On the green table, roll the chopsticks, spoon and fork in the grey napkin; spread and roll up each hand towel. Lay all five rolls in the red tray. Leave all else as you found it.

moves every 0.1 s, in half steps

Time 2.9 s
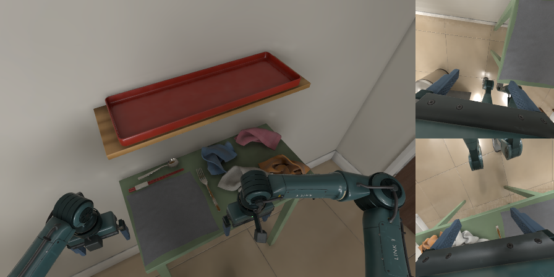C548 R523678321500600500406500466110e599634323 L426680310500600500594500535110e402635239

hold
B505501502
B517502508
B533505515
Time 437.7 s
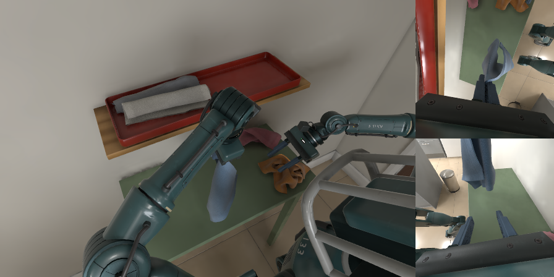C548 R550666369424561475457483589051e667632370 L503626347487595528542531414003e465596276

hold
hold
hold
hold
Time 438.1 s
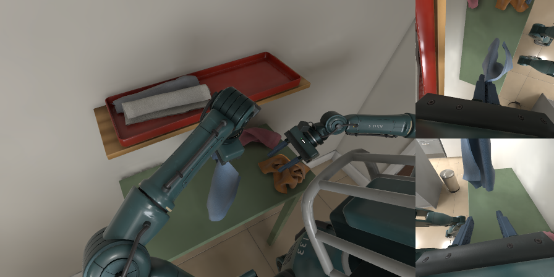C548 R550666369424561475457483589051e667632370 L503626347487595528542531414003e465596276

hold
hold
hold
hold
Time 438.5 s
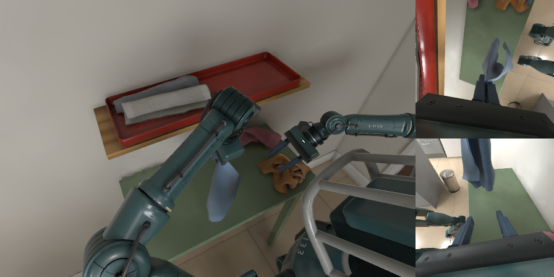C548 R550666369424561475457483589051e667632370 L503626347487595528542531414003e465596276

hold
hold
hold
hold
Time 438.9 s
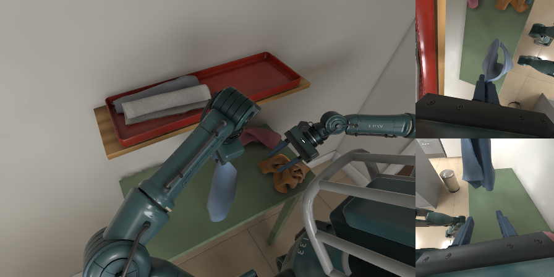C548 R550666369424561475457483589051e667632370 L503626347487595528542531414003e465596276

hold
hold
hold
hold
R473510496494486501485
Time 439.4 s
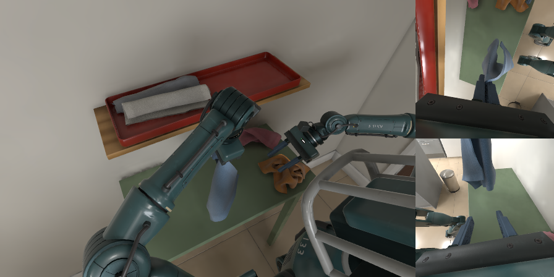C548 R550666369425560474456483588050e667632370 L503626347487595528542531414003e465596276

R448522494489472502500
R437528493486468503500
R441528491486468503500
R442526492489468502500
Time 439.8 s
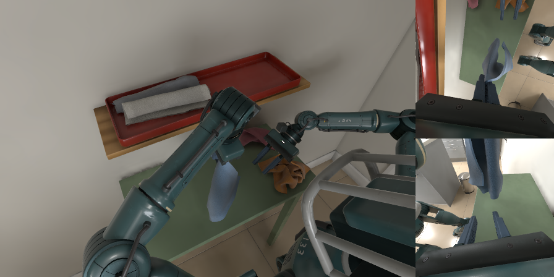C548 R538671367431556454439490578036e651636380 L503626347486595528542531414003e465596276

R444524493489470502500
R465516495492482502500
hold
hold
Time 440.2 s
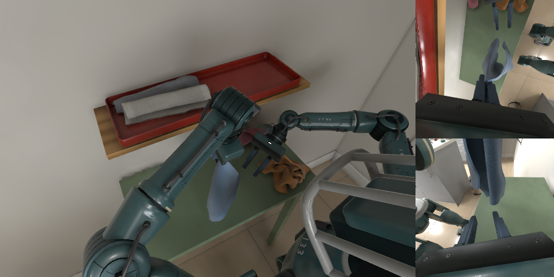C548 R531675366438552441428493569036e639640385 L503626347487595528542531414003e465596276

hold
hold
hold
hold
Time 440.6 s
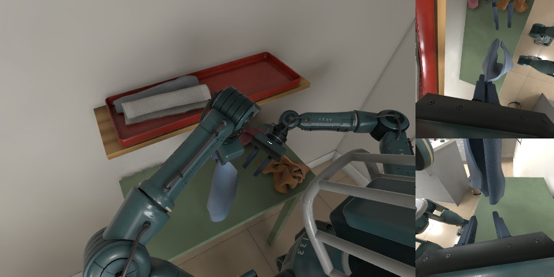C548 R531675366438552441428493569036e639640385 L503626347487595528542531414003e465596276

hold
hold
hold
hold
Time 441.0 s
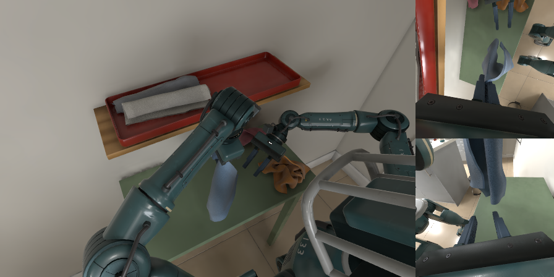C548 R531675366438552441428493569036e639640385 L503626347487595528542531414003e465596276

hold
hold
hold
hold
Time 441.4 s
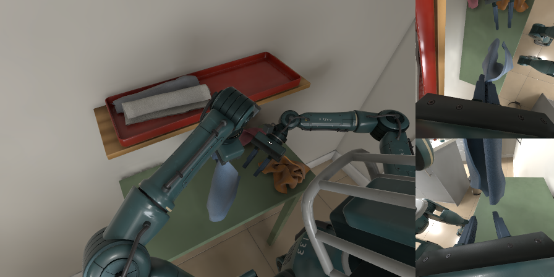C548 R531675366438552441428493569036e639640385 L503626347487595528542531414003e465596276

hold
hold
R497496498500498500495
R490476483500492500500
R483452469500486500500
